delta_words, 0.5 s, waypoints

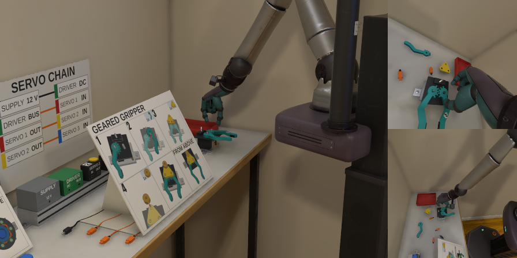R 62 550 1861, 1 100 0, -71 1 70, 25, tips 15 19 125, 15 74 126, 6 43 74, -10 40 66, -22 39 60. Base. Camera 650, 0 30 95, 100 1 0

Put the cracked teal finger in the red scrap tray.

R left 1 down 38 tipaway 0 close 6t500503500i500497499m500500501r500500500l501500500 B500500500
